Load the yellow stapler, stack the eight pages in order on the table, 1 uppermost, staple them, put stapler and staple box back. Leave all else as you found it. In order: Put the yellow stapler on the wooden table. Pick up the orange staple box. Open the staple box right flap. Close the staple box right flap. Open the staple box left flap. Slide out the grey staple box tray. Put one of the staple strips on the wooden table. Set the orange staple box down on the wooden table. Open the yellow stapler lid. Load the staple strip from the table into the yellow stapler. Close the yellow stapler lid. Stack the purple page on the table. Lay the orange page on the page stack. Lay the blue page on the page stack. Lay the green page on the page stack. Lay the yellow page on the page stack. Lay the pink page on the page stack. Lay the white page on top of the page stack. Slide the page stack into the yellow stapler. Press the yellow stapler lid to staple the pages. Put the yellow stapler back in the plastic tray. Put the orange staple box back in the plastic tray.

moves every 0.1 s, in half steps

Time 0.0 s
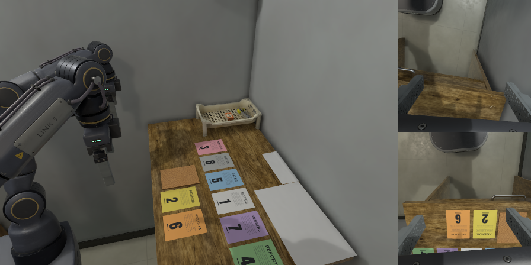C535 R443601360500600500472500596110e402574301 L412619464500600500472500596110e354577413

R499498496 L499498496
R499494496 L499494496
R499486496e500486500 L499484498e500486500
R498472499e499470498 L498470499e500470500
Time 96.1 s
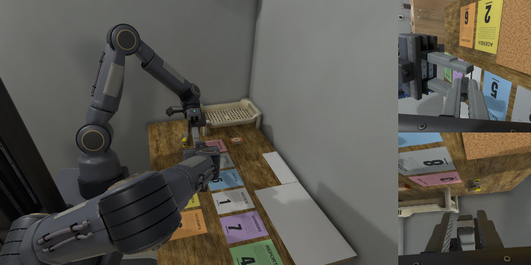C535 R496636418489548587401500487033e477570303 L495634419512549413493587548009e437548455

hold
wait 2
R498498499500500500497
R498498499500500500496
hold
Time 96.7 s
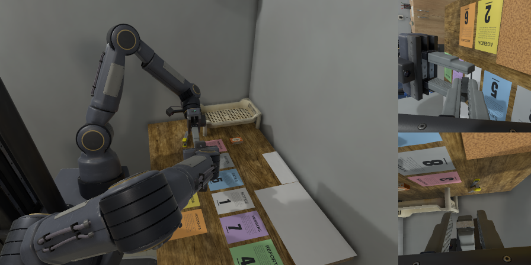C535 R495636419489548587401500487030e477570304 L495634419512549413493587548009e437548455

hold
R498498499500500500497
hold
R498498499500500500497
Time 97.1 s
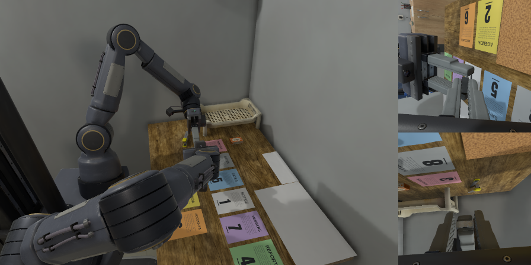C535 R495636419489548587401500487024e477570304 L495634419512549413493587548009e437548455

hold
R498500499500500500497
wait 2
R498498499500498500496 L498498499500500500523
R498498499500498500508
hold
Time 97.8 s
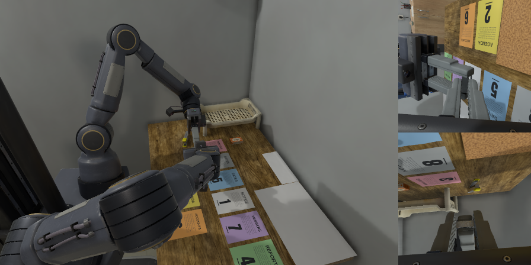C535 R495636419488548587401500486023e477570304 L495634419512549413493587548014e437548455

hold
hold
hold
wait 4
L499496502
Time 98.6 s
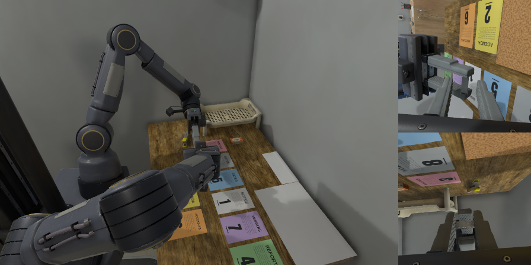C535 R495636419488548587401500486024e477570304 L495634419511548413493587548032e437548455

L497492511
L495484528
L491474544
R493502506499506511500 L488476555504494507500
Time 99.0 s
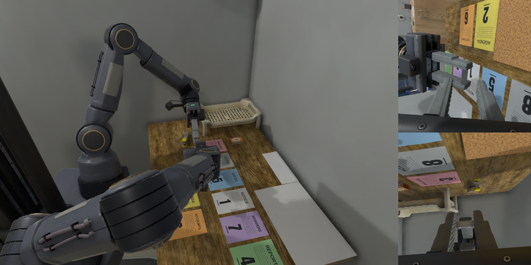C535 R495636419488548587401500486024e477570304 L495630425512549413493587548032e435548455

R484506517496518530500 L488488561510480520500
R473510530491528550500 L487502559515470533500
R463514541489536567500 L485512558517464541500
R459518546488542578500 L483516559520460544500
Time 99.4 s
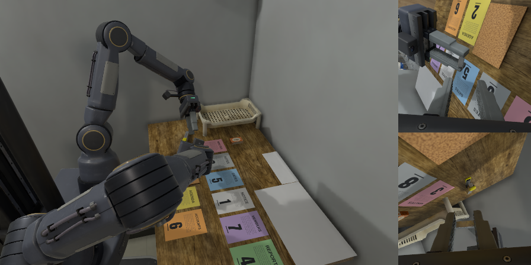C535 R490638425487549586406465506024e477568311 L492630438516560421464578552032e429545455

R459518546487544580500 L482516557520460544500
R459516546487544580500 L481516559521460546500
R461516546487542576500 L480516557521460546500
R461516546487542576500e492494560 L480516557520460544500
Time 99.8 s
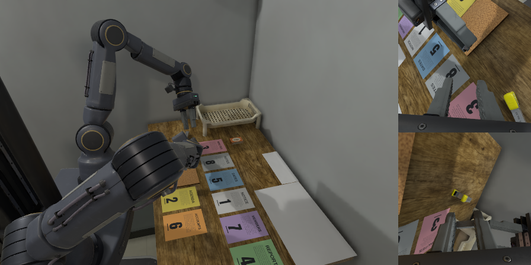C535 R482642436486550586449422537024e477567323 L488634452514576437427551545032e427544453

R461518546486544578500 L478516556520460544500
R461516546486544576500 L478516556520460544500
R460516544486544576500 L480514555520462544500
R459516546484546579500 L480512549519464540500e533506491
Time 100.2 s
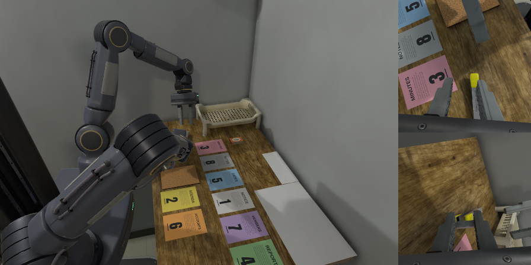C535 R472647448485551584522419553024e474567337 L483638466501588453403513521032e429544452

R461516546486546576500 L483508538515472531500
R461518546486546576500 L487504522509482518500
R461516546486546576500 L494500508
R460516544485544575500 L498498501501500502500
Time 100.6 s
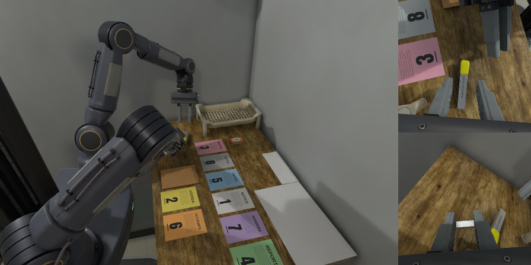C535 R464651458484552584578455543024e472569348 L481639470496591458401500511032e433545451

R460516544483544575500
R467516538487540566500
R474514528490530548500 L497498497
R485516514493518529500
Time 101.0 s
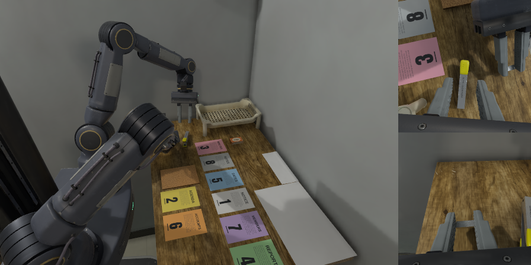C535 R458655466482553583597497522024e470572357 L481639470495591458401500511032e434545451

R491518506497508513500e502514514
R496522501
R498524499
R497518497
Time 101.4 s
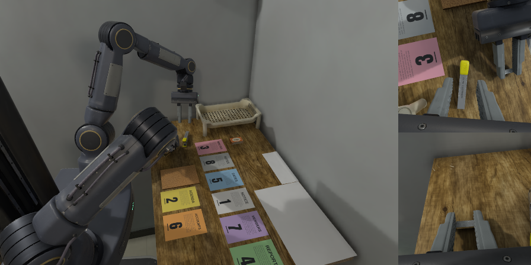C535 R457660467482553583598501520024e471576360 L481639470495591458401500511032e433545451

hold
hold
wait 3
R497498497
hold
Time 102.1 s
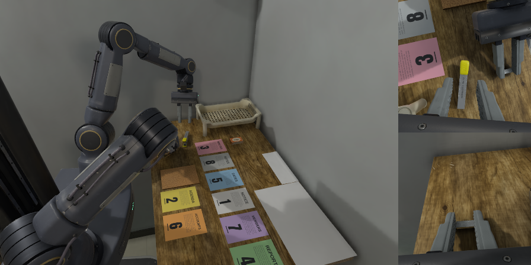C535 R457661466482553583598501520024e471577360 L481639470495591458401500511032e433545451

hold
R498502499501500498510
R498504499
R497504497500500500500
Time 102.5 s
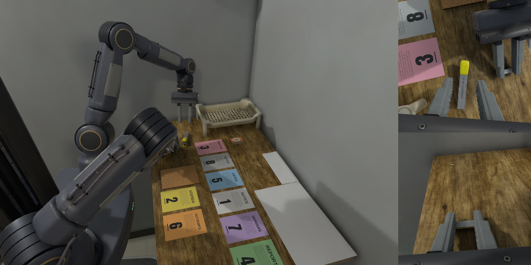C535 R457661466483553583598500520024e471577360 L481639470495591458401500511032e433545451

hold
hold
R498498499
hold
R497496497
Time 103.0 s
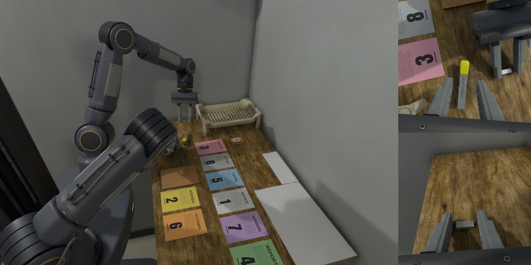C535 R457661466483553583598500520034e471577360 L481639470495591458401500511032e433545451

R499488488
R503482481
R506480478
R512478476502504499500
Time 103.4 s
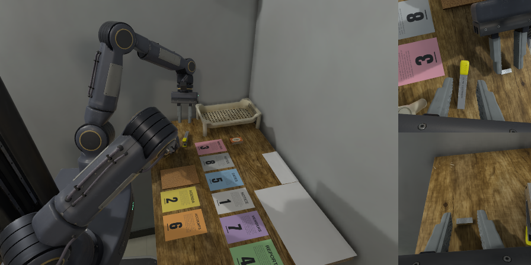C535 R458658463483553583598500520034e472574357 L481639470495591458401500511032e433545451

R528482467502512499500
R551484459504520499500
R569488456506526500500
R574488461508530500500
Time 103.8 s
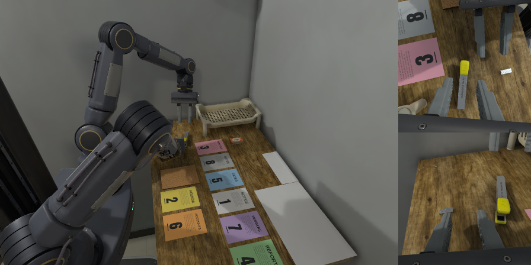C535 R469655456494550586600500507034e469568352 L481639470495591458401500511032e433545451

R564492476508530500500
R547494489506524498500
R520498499502514499500
hold
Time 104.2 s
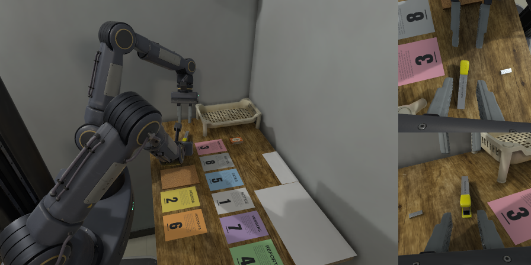C535 R479654453509547588599500490034e464564355 L481639470495591458401500511032e433545451

R499498498
hold
R498500499 L499500496
R498508509 L498506494
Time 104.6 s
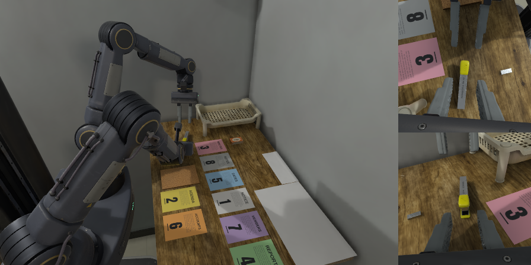C535 R480654453510547588599500489034e463564355 L481639470495591458401500511032e434545451

R500516516 L497514490
R499520519 L496522486
R501518518 L495528483
R500516516 L497528482
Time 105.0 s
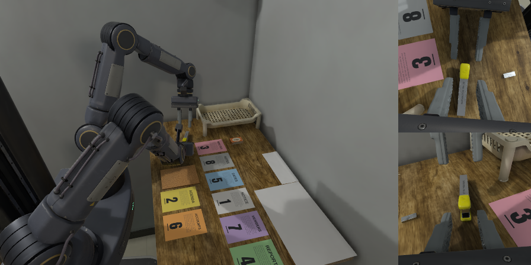C535 R480658457510547588599500489034e464568360 L481644468495591458401500511032e435546451

R502512514 L498526484
R500510515 L496520486
R500508515 L497514488
L498506494
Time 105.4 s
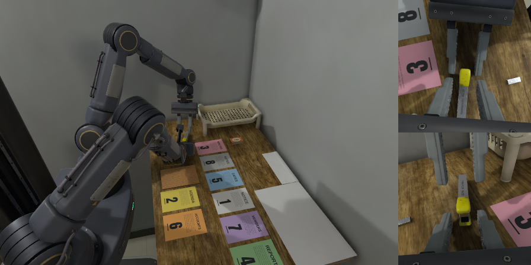C535 R480661461510547588599500489034e465571363 L481649465495591458401500511032e437546451

hold
hold
hold
R498498499500500500496
hold
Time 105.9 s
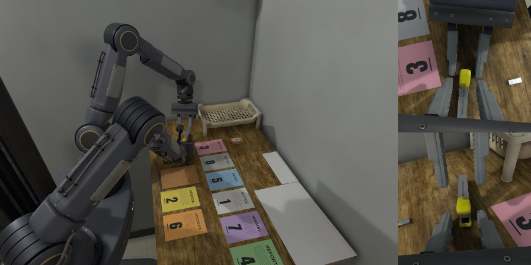C535 R480661461510547588599500489034e465571363 L481650465495591458401500511032e437547451

hold
R499498498502500499496
R499498498502500499496
R498500499500500500496
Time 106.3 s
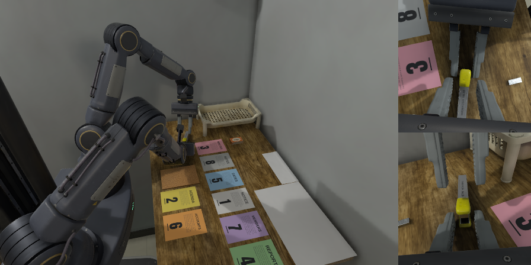C535 R481661461510546588599500489026e465571363 L481650465495591458401500511032e437547451

R498498499500500500496
R498498499500500500496
R499498496500500500496 L497498497
R497498497500500500496
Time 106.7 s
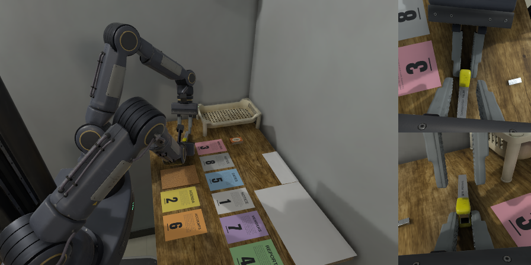C535 R481661461510547588599500489018e465571363 L481650465495591458401500511032e437547451

R498498499500500500496
hold
R499498498500500500496
hold
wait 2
